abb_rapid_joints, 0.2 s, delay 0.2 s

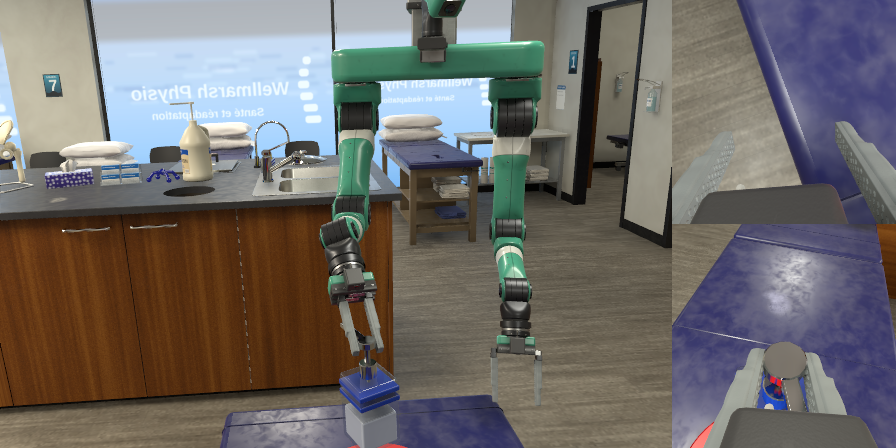R joints -4 42 60 21 -50 -25, 649 -90 350, 76 33 -56, 39 -92 0, 30. L joints 0 -8 86 0 -49 0, 329 200 70, 48 0 -88, 0 -100 0, 80. Torso joints 458. Base. Camera 1474 36 793, -94 -20 -27, -19 98 -4
T_ROB_R: MoveAbsJ [-3.8,42.2,60.4,21.1,-49.8,-24.9], vmax, fine, tool0;
T_ROB_R: g_MoveTo 29.8;
T_ROB_L: MoveAbsJ [0.1,-8.2,86.2,0.0,-49.4,-0.1], vmax, fine, tool0;
T_ROB_L: g_MoveTo 80.0;
Set_torso [458.4];
Set_base [0.0,0.0,0.0];

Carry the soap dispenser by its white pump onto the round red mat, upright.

T_ROB_R: MoveAbsJ [-4.5,31.3,60.0,24.9,-39.2,-30.2], vmax, fine, tool0;
T_ROB_R: g_MoveTo 0.0;
T_ROB_L: MoveAbsJ [0.0,-8.1,86.1,0.0,-49.3,-0.1], vmax, fine, tool0;
Set_base [-0.1,0.0,0.0];
